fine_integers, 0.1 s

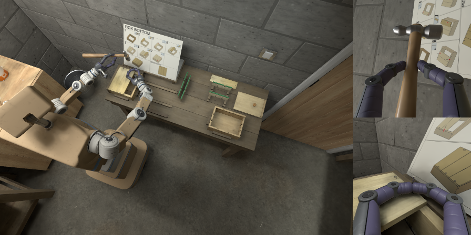R 624 -44 81, 59 81 -3, 81 -59 0, 0, tips 0 -6 130, 0 6 131. L 591 15 257, 83 -51 22, 16 -15 -98, 15, tips 0 16 145, 0 -16 146. Base. Camera -14 -662 1385, 29 12 -95, 35 -94 -1
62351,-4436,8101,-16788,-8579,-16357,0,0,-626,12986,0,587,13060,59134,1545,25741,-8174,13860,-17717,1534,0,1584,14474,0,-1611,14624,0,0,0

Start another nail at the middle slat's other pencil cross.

62289,-4396,8056,-16787,-8580,-16359,0,0,-373,12832,0,160,12814,59144,1533,25824,-8171,13807,-17758,64,0,-1115,13150,0,2176,12332,4,15,1
